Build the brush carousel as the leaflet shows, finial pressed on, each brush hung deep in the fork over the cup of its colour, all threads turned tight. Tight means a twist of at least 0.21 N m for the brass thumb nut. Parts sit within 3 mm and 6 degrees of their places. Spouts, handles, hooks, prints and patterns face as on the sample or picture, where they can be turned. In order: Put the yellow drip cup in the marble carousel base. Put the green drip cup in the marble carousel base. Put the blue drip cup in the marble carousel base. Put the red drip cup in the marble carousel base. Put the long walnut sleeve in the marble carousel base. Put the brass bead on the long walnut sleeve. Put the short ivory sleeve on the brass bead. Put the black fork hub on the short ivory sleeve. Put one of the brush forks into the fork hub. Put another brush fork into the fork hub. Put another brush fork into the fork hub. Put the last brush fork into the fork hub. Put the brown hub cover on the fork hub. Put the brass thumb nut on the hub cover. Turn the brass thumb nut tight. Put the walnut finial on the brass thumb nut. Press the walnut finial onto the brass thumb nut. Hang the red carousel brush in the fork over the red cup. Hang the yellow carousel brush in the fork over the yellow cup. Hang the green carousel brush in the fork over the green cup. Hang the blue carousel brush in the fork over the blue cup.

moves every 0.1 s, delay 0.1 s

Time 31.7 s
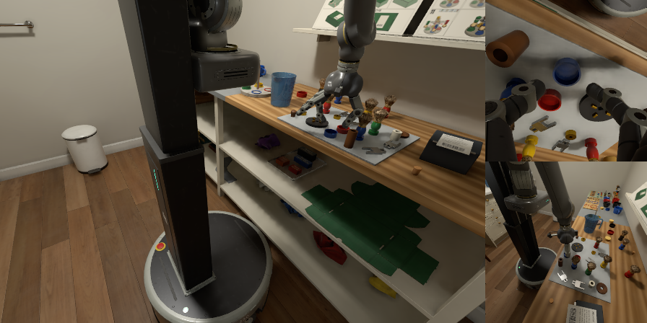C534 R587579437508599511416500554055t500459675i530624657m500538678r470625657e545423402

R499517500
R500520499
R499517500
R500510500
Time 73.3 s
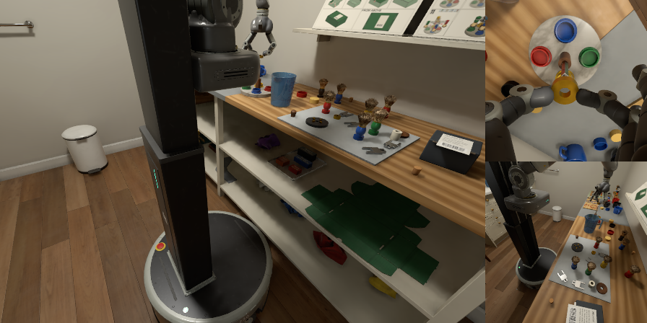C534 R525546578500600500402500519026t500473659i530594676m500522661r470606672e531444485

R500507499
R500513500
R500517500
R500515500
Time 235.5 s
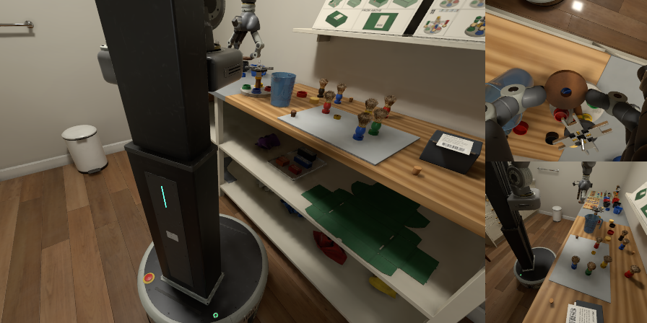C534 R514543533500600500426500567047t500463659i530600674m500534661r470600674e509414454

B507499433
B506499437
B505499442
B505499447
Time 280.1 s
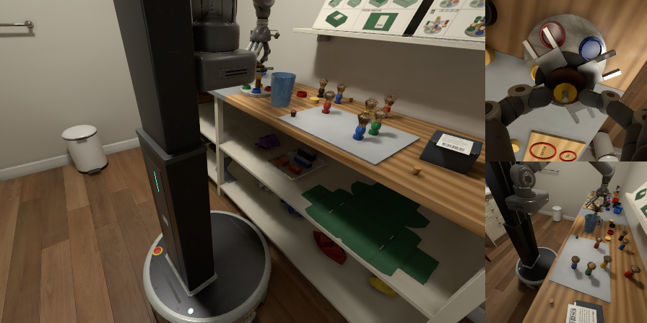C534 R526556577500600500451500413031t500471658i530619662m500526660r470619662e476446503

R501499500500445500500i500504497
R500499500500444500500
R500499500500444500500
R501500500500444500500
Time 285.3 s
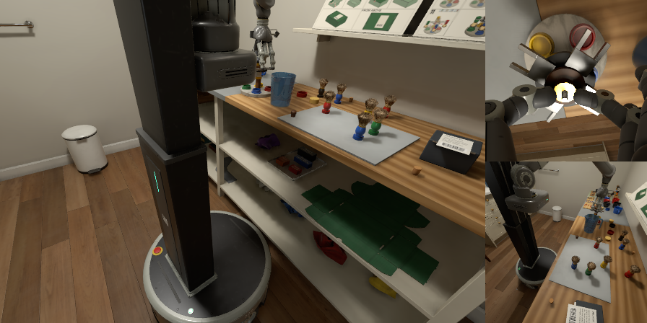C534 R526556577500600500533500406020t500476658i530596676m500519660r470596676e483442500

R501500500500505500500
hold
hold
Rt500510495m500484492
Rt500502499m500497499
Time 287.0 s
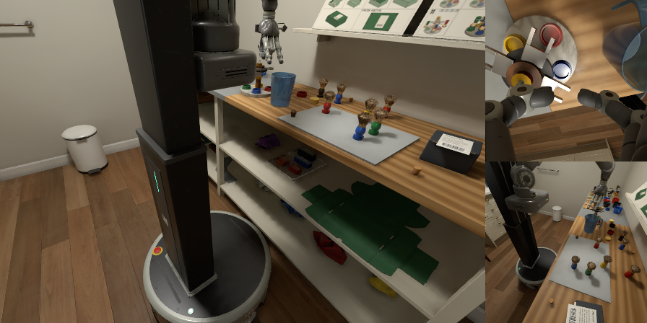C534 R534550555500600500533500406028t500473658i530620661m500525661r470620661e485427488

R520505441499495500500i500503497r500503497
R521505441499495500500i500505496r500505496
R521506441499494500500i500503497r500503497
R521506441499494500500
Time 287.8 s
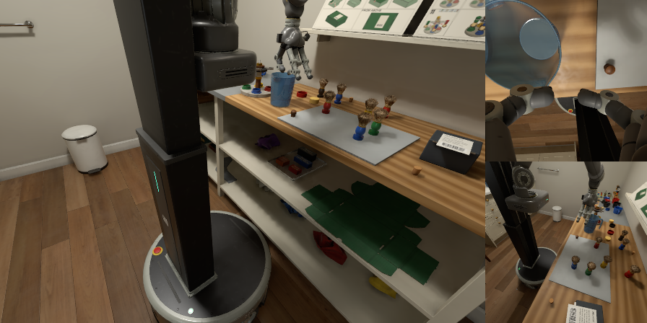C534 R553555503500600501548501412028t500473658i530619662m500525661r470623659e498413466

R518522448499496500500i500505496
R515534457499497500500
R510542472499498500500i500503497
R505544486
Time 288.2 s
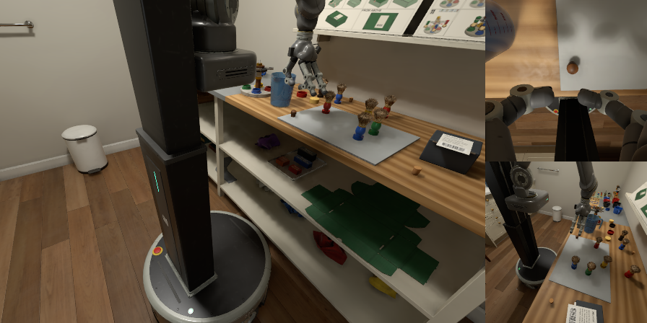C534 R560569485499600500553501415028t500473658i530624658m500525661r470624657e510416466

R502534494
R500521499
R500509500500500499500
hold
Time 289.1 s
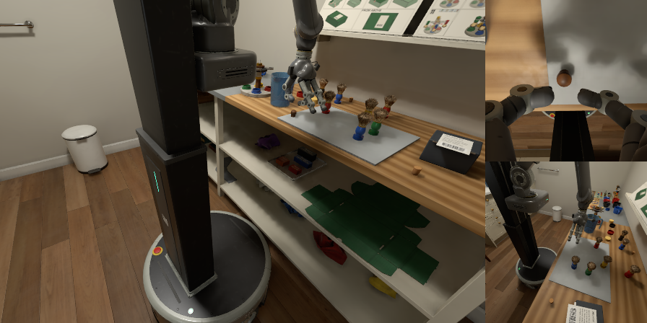C534 R561580483500600500553500415028t500473658i530624657m500524661r470624657e518423471

R500518501
R500521500
R500517499
R500511499
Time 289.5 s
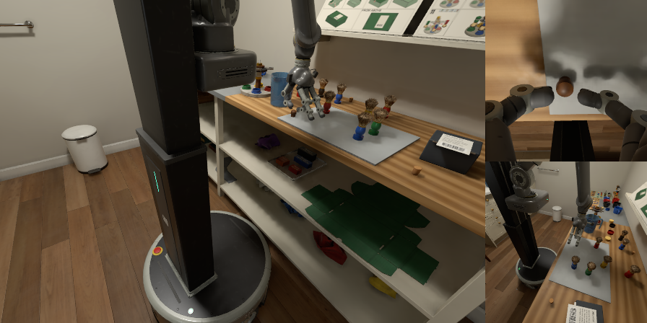C534 R561588483500600500553500415028t500473658i530624657m500524661r470624657e524428473

R500505500
hold
hold
Rt500504499m500495499
Rt500505500
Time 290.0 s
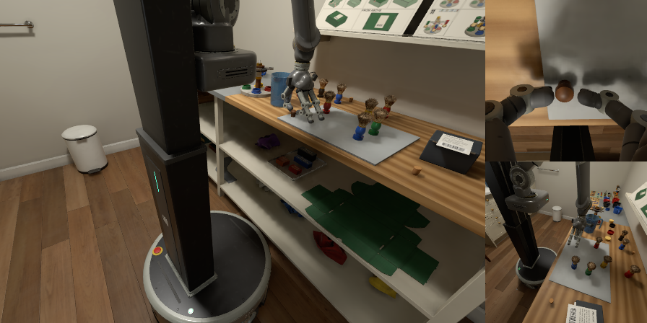C534 R561589483500600500553500415028t500473658i530624657m500524661r470624657e525429474

Rm500495500
Rt500504500m500495500
Rt500503500m500495500
Rt500500499m500498499
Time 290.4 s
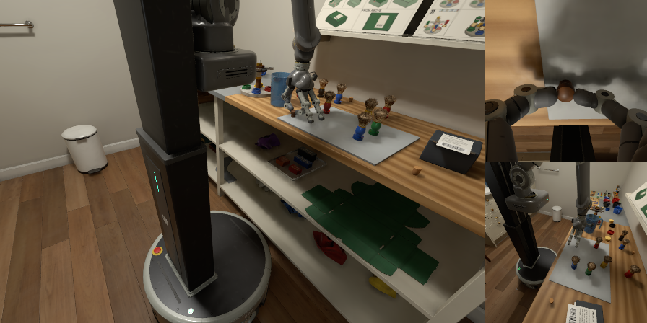C534 R561589483500600500553500415018t500478659i530624657m500519661r470624657e525428474

Rt500501498i500496504m500496497r500496504
Ri500493506r500493506
Rt500504498i500493506m500495498r500493506
Ri500496503r500496503
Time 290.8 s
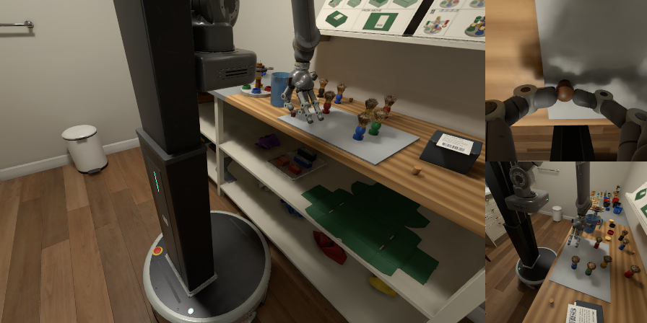C534 R561589483500600500553500415017t500477658i530619662m500518659r470619662e525428473

Ri500495503m500494498r500495503
R500500500t500505498i500494504m500493498r500495504
R500494500i500492505m500492497r500492505
R500486500t500506498i500492505r500492505
R499472501t500506497i500492505m500491495r500494504
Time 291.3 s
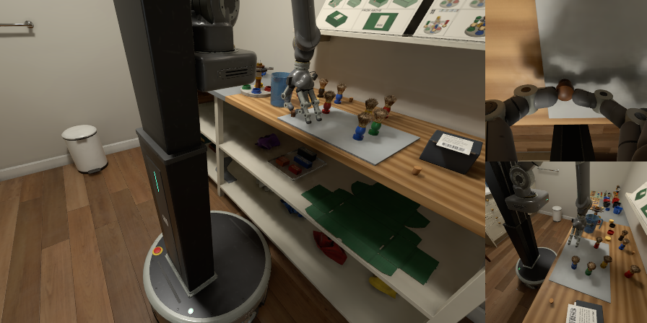C534 R561587483500600500553500415016t500478658i530611667m500517660r470611668e523426473

R498459503t500507497i500493504m500490495r500493504
R497449509500499500500t500505498i500493504m500493497r500492504
R494446517t500505499i500493504m500494499
R491449527499498501500t500502503i500522485m500501505r500522485
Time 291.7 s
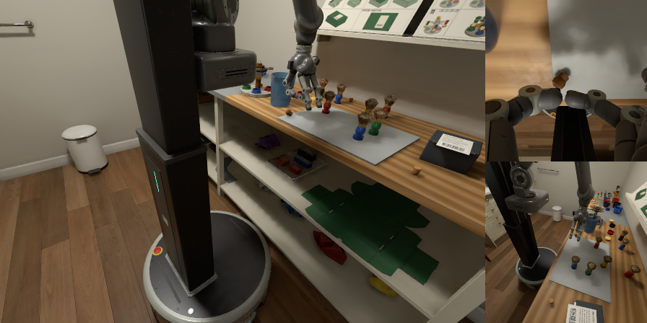C534 R560568486501600501554500416000t500484655i530602672m500507655r470602673e507415466

R489459533499498501500t500502503m500501505
R493479522t500503502m500500504
R498495507t500505500
R501500500t500501499m500499499
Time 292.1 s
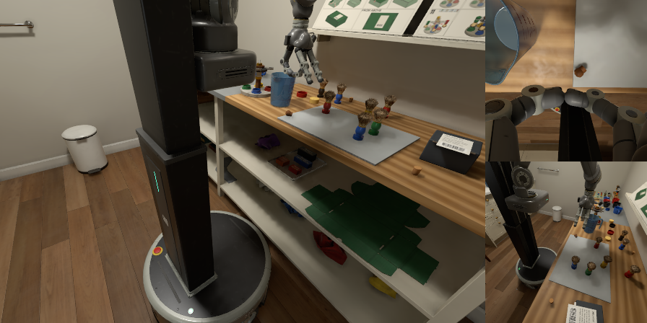C534 R556554496500600500555500417000t500487658i530624658m500508660r470624658e499412463

Rt500502499i500498501m500496498r500498502
Ri500496504r500495504
R500500500t500502499i500495504r500494505
R499501498499504498500t500498499i500498502m500502499r500497502
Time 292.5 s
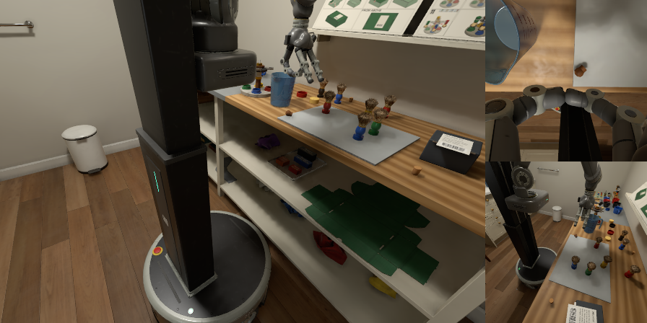C534 R556554496500600500555500417000t500487658i530622660m500507660r470621660e499412463

R498502496498508495500t500490501i500502498m500512500r500503498
R495504495497513491500t500484501i500504496m500519500r500505495
R494506493496518488500t500485502i500504496m500517501r500505496
R494507492496520486500m500511500
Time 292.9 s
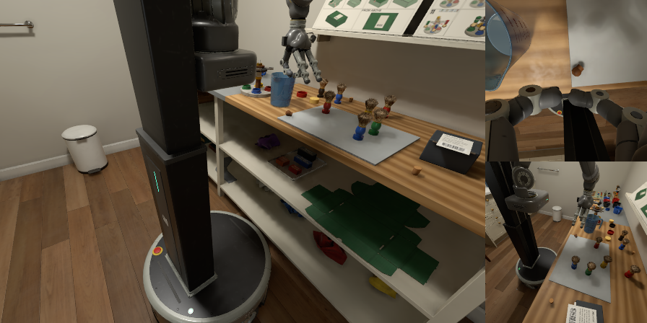C534 R555556494509600496541492409019t500477659i530622659m500520660r470622659e491412466

R494507492498520485500t500495500
R494508492499519484500t500498499m500502500e461511521
R494508492499519484500
R494512493500519485500t500500499
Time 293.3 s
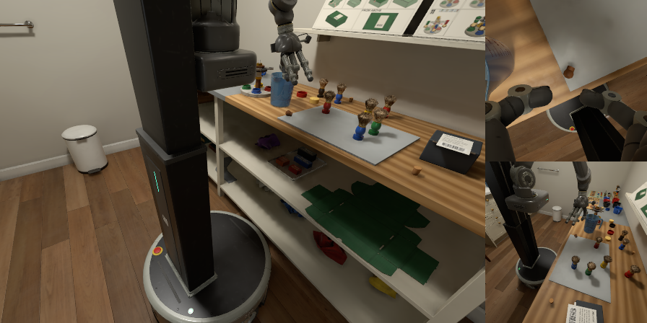C534 R553559490528595488510485402033t500471658i530624657m500527660r470625657e475417475

R494522494501519484500
R494530492502518483500
R496538494502514486500
R497544495501508492500
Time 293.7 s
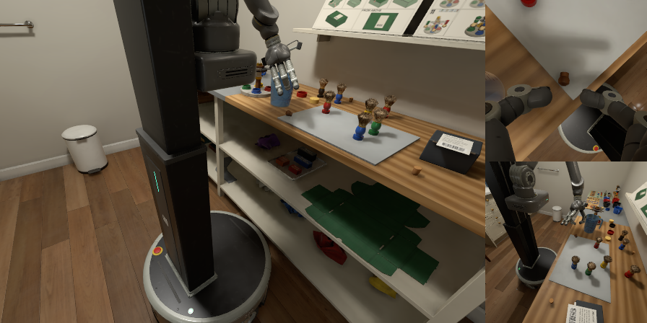C534 R551569487546587480479489403033t500471658i530624657m500527660r470625657e456436492

R500539497501504496500
R500525499501501499500
R499512499
R499504500
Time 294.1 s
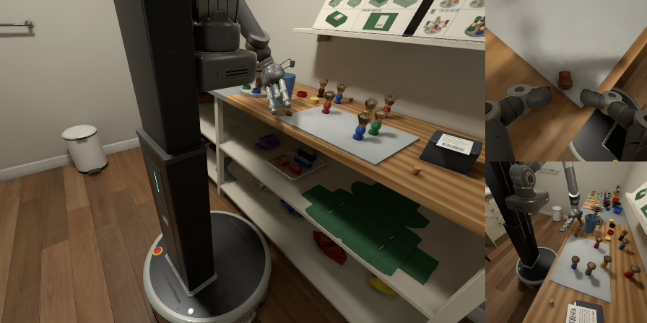C534 R550584486550584478472491404033t500471658i530624657m500527660r470625657e457447500

hold
hold
R503505498
R507511496
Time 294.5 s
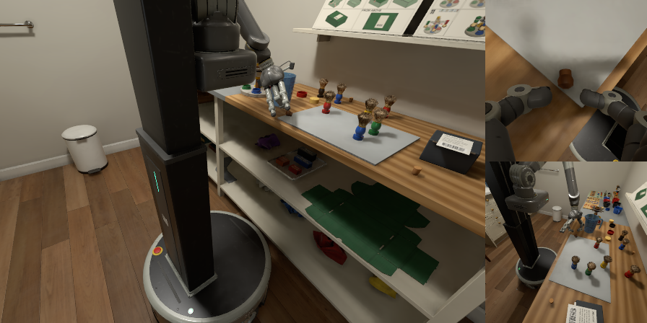C534 R550584486549584478473491404033t500471658i530624657m500527660r470625657e458447501

R509515495
R509515496
R507512497
R505508497
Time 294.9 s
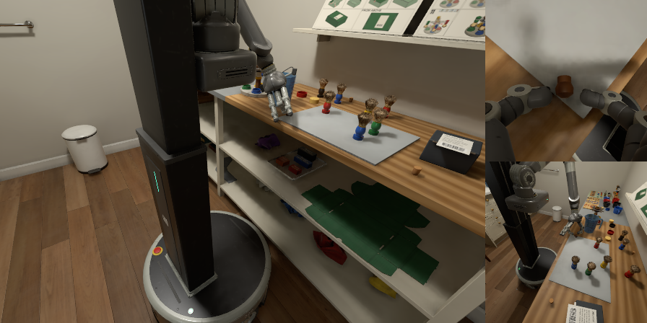C534 R554591484549584478473491404033t500471658i530624657m500527660r470625657e465451505

hold
R501501499
R500500500
Rt500504500m500496500
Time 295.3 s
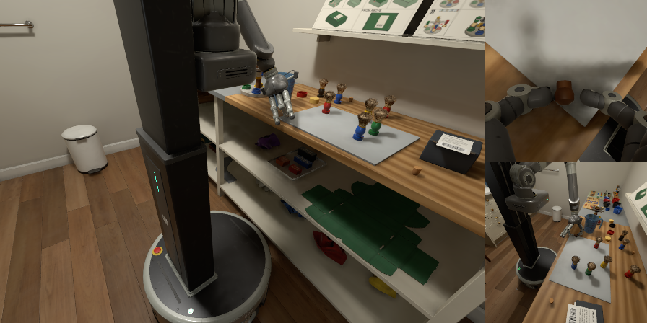C534 R555592484549584478473491404033t500471658i530624657m500527660r470625657e467452505

Rt500505500m500495500
Rm500495500
Rt500503500m500495500
Rt500503500m500495500
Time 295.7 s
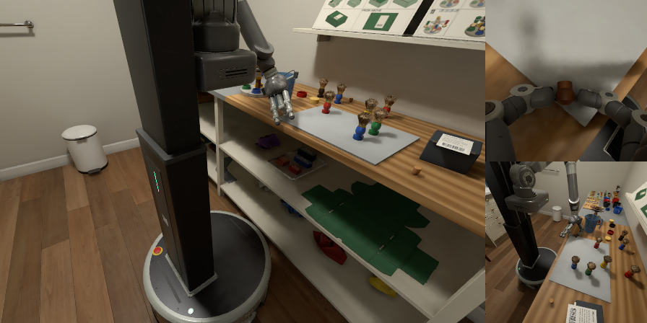C534 R555592484549584478473491404024t500475658i530624657m500523660r470625657e467452505

Rm500495500
Rt500499499i500500501m500499499
Rt500501498i500496504m500496497r500497503
Ri500493506r500493506
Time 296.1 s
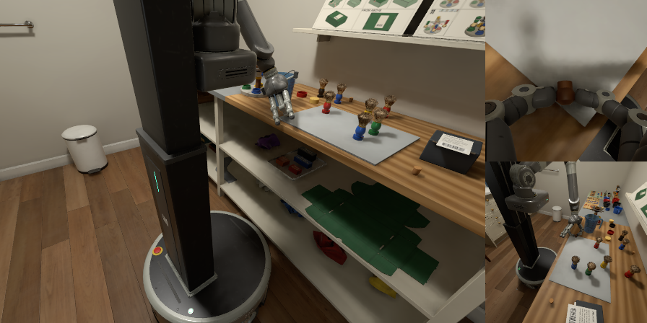C534 R555592484549584478473491404022t500475658i530624657m500520660r470624657e467452505

Rt500503499i500493506m500495498r500491508
Ri500492506r500492506
Ri500492506m500496499r500493505
Ri500492506r500496503
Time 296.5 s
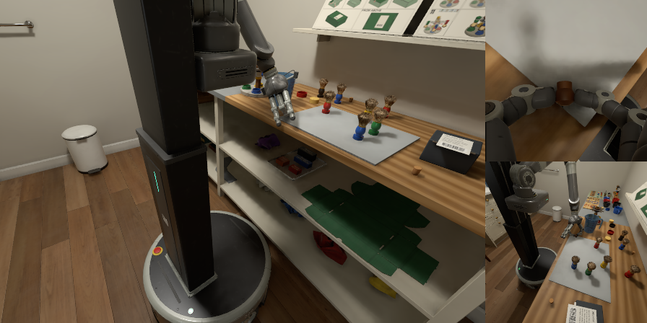C534 R555592484549584478473491404020t500475657i530614665m500519659r470611668e467452505

Rt500503499i500492505m500495499
R500498500i500493505r500502498
R500495500
R500492500i500496502m500495498
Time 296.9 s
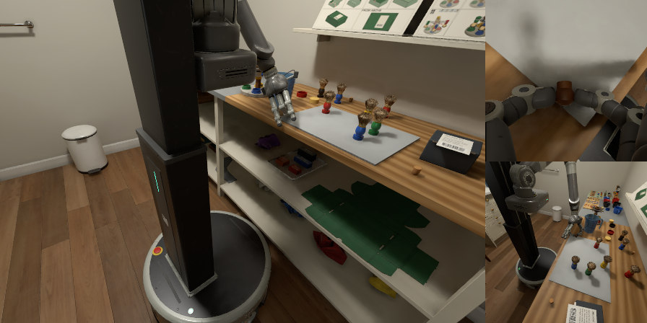C534 R555591484549584478473491404020t500476657i530606671m500519660r470607671e466451505

R500491500i500499500
R500491499
R500491500i500497501
R500491500
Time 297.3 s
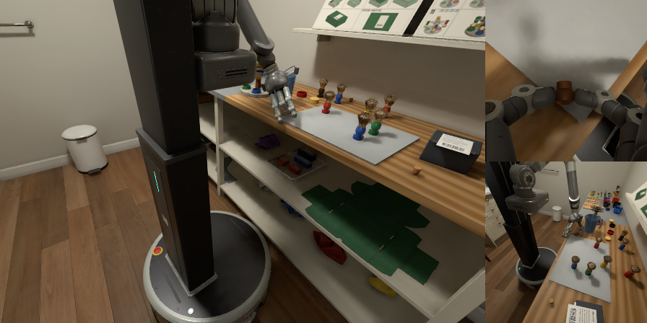C534 R555587484549584478473491404020t500476657i530604672m500519660r470605672e465448503

R500491500
R500494500
hold
hold
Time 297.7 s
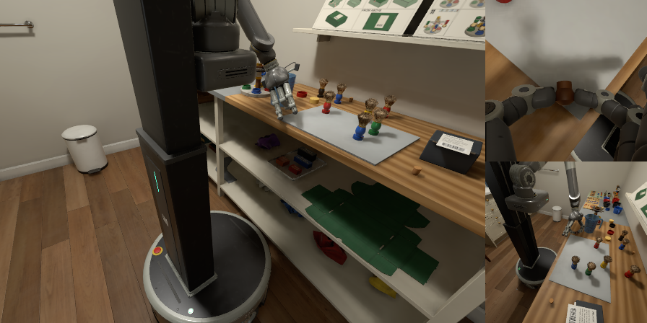C534 R555585484549584478473491404020t500476657i530601673m500519660r470605672e463446501

hold
R500494499501501501500
R500486499503501503500
R499477498505502505500
R498470498506503506500
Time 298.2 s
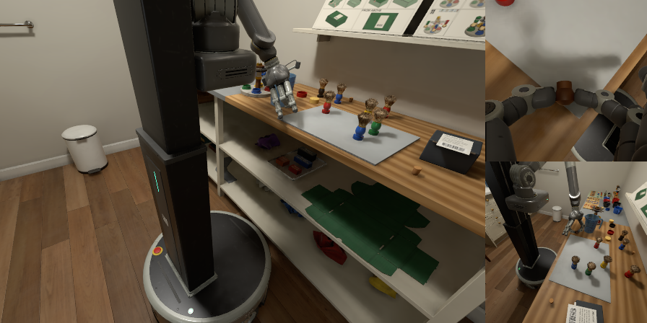C534 R555581484546586480472493404020t500476657i530601673m500519660r470605672e467437496

R496467500506503506500
R494466503507503507500
R491466507508504508500
R488468511509505510500
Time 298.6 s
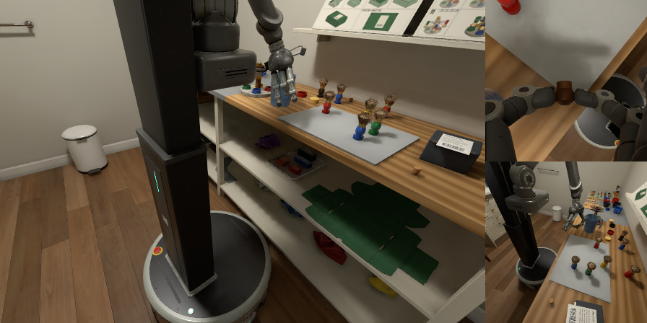C534 R553568484538592487469499405020t500476657i530601673m500519660r470605672e470424483

R483471517509505510500e508472458
R479474522509506510500
R476476526509506511500
R476478528509505512500
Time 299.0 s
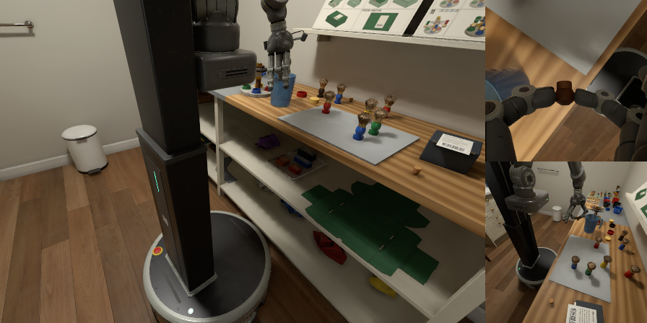C534 R544553492521598499459508409020t500476657i530601673m500519660r470605672e474409461

R479480530509505512500
R481483533509506513500
R484486537509506513500
R487489540509506513500
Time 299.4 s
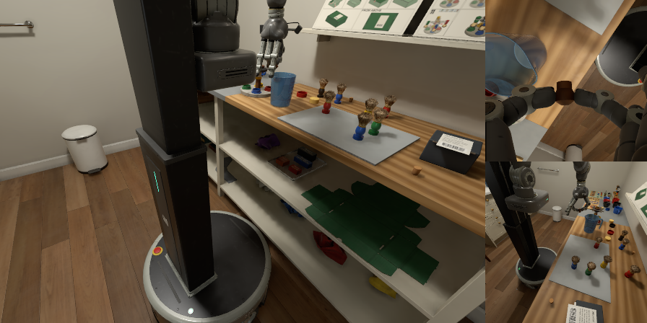C534 R534545506503599511450511414020t500476657i530601673m500519660r470605672e478406455

R491493541509505513500
R495497543508505513500
R497499544508505513500
R498500544508505512500
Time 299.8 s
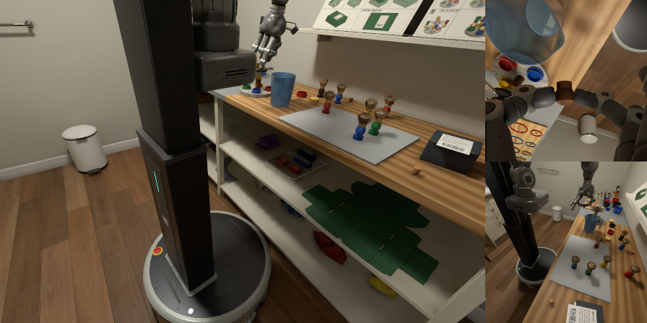C534 R529542525485596522441510420020t500476657i530601673m500519660r470605672e483410464

R499501543508505512500
R498501543507505513500
R498502544507504513500
R498502544507504513500
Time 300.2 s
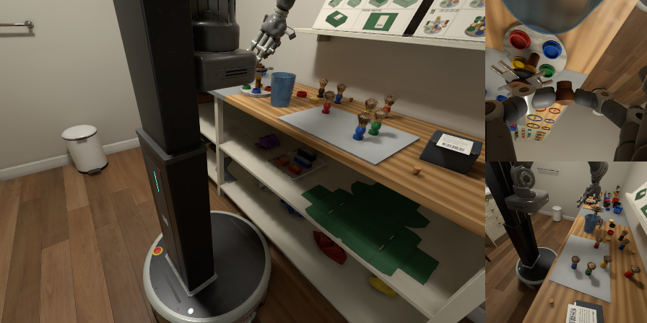C534 R528542544470590533434505425020t500476657i530601673m500519660r470605672e489418476

R499502543507505513500
R499502543506505513500
R498502543506504513500
R498503542506504512500
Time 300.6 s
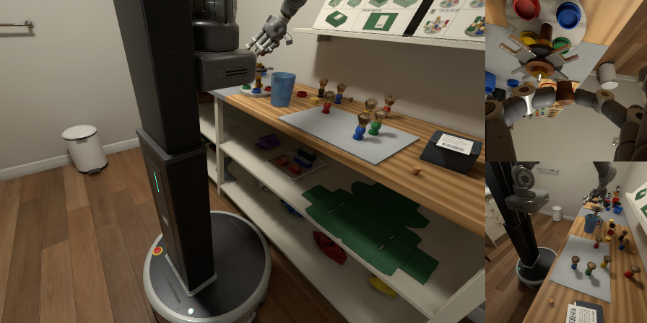C534 R526541563456579542429498430020t500476657i530601673m500519660r470605672e497427486

R498505535505504511500
R498508526504503509500
R500512515
R500514505
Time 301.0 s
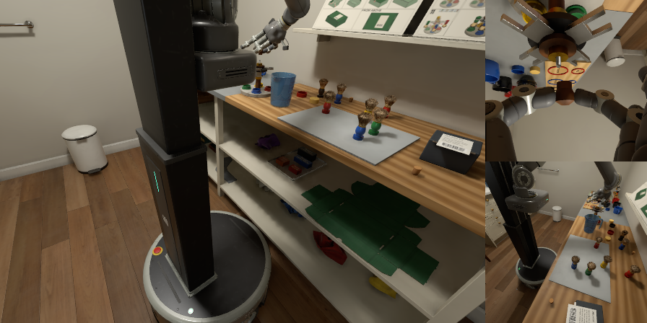C534 R525543577447570548427491432020t500476657i530601673m500519660r470605672e502436493

R500509501
hold
hold
hold
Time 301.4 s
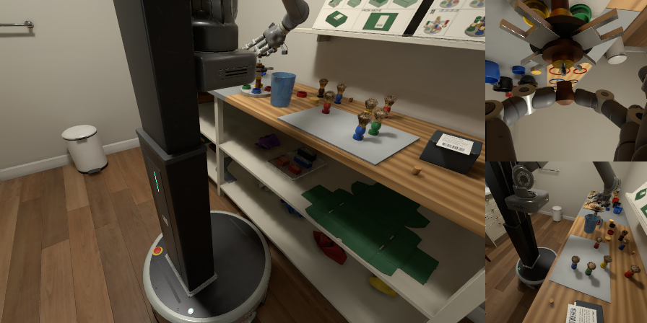C534 R525546578447569549427491433020t500476657i530601673m500519660r470605672e503437494

R499503499
R499506500
R500506500
R501504500
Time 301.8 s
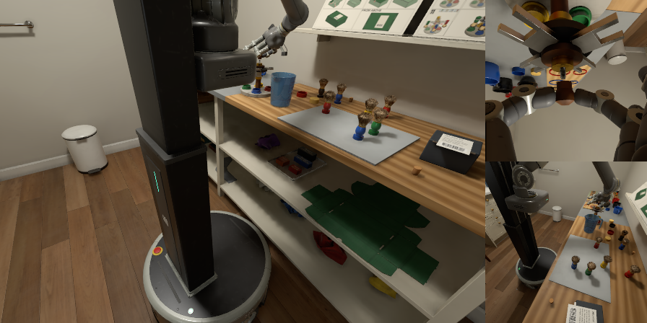C534 R525548578447569549427491433020t500476657i530601673m500519660r470605672e503438494

R500503499
R500502500
R500503500t500503500i500499501m500494497r500506496
R500503500
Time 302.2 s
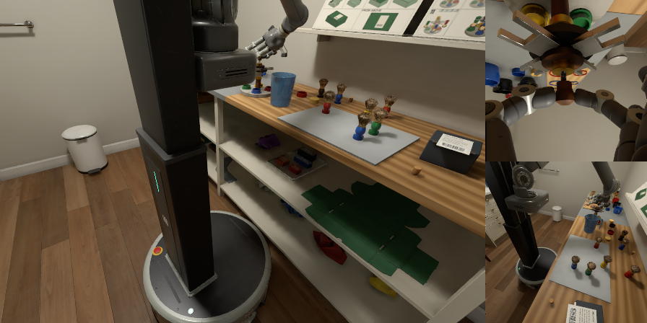C534 R525549578447569549426491433020t500475658i530601673m500519660r470605672e503438495

R500502499
hold
hold
R500500500
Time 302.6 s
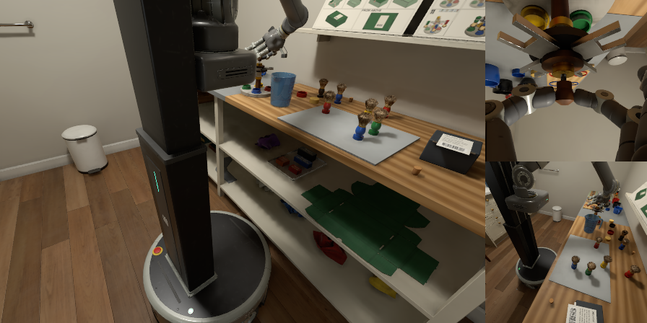C534 R525550577447569549426491433020t500475658i530600674m500519660r470608671e503439495

hold
R500501500
R500502500
hold
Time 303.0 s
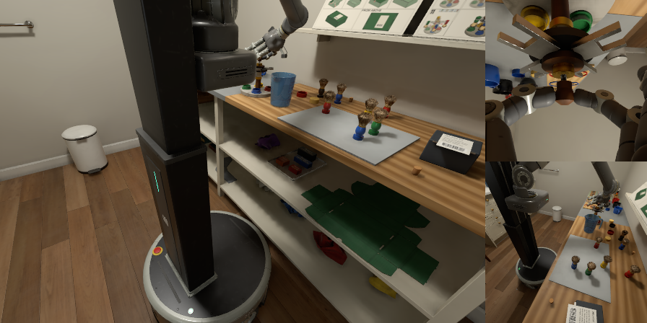C534 R525551578447569549426491433020t500475658i530600674m500519660r470608670e503439495

R500501500t500502499m500496498r500502498
Rt500501500m500499500r500501499
Rt500499500m500501500r500501500
Rt500498500m500502500
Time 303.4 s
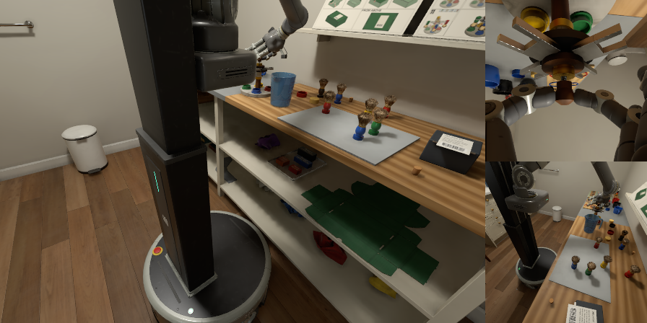C534 R525551578447569549426491433021t500475659i530600674m500519660r470605672e503439495

Rt500496500m500503500
Rt500495500m500504500
Rt500495499i500512493m500507500r500509494
Rt500498499i500516490r500513491
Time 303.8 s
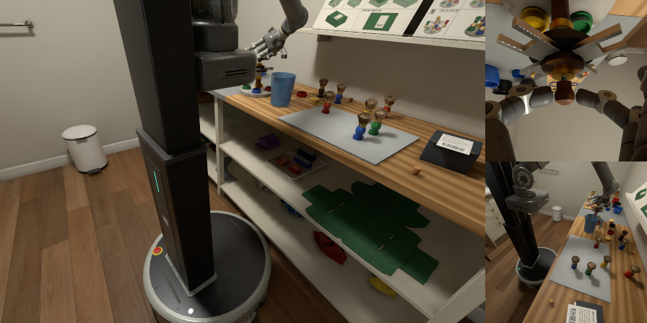C534 R525551578447569549426491433030t500470658i530602673m500524660r470609669e503439495

Ri500516489
Ri500513490r500508494
Ri500510492r500506494
hold
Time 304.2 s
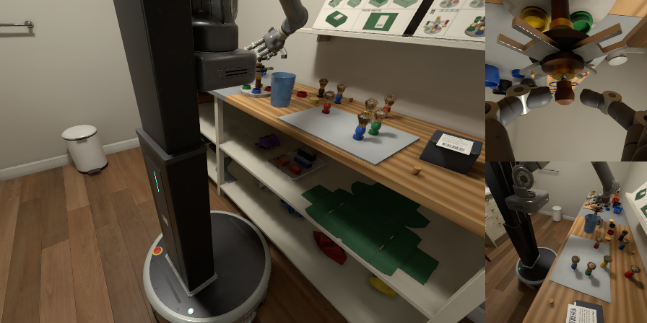C534 R525551578447569549426491433034t500470657i530621660m500528660r470622660e503439495

Rr500504497
Rr500503497
Ri500501499r500505496
hold
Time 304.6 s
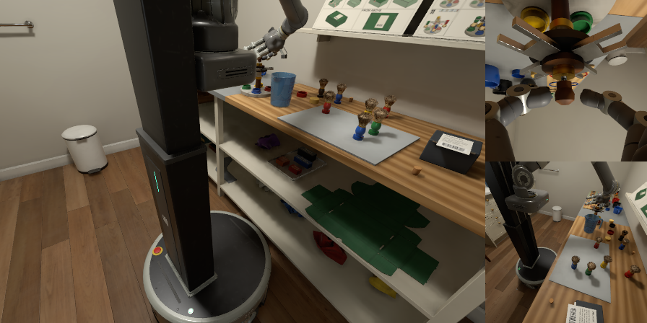C534 R525551578447569549426491433034t500470657i530624658m500528660r470623658e503439495

R500499500499497495500
R500497500498493489500
R499496500497489484500
R498496500495486480500
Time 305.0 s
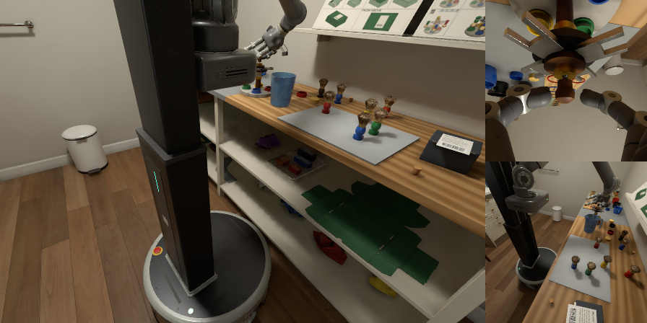C534 R525550577453578542433500426034t500470657i530624657m500528660r470625657e499437495

R499495501493484477500
R499494501492482477500
R499495502491480477500e467504507
R499498501489479478500t500503500m500497500
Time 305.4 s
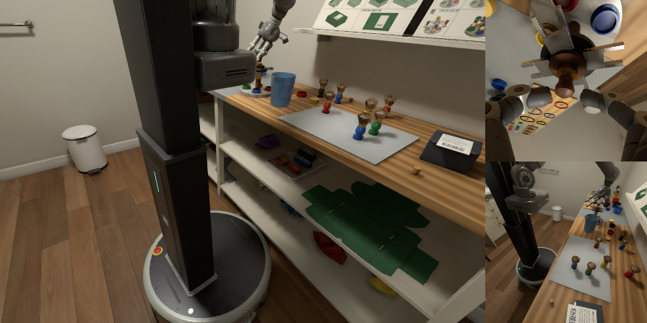C534 R525548577474594523458511410034t500470657i530624657m500528660r470625657e486436496

R498500501489481481500t500502500i500498501m500497499r500498502
R500501501489483483500t500503500i500501500m500498500r500499500
R501502500490485487500t500501500i500500501m500498499r500499501
R500501500492488490500i500502499m500500501r500501499
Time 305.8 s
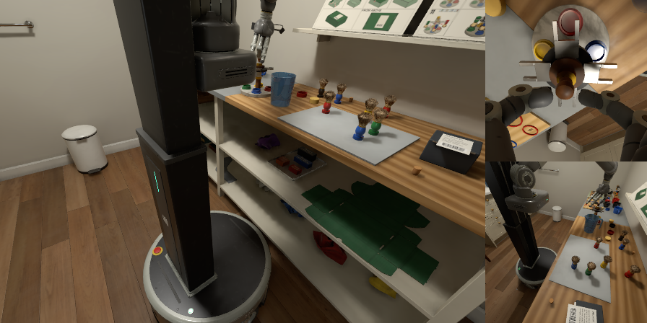C534 R525549577495600504486503401029t500472658i530625657m500525660r470624658e477441500

R500501499495494495500i500498502m500497500r500500501
Rt500499500i500499500m500500501r500500499
Rt500501500
R500500500i500502498m500501500r500501499
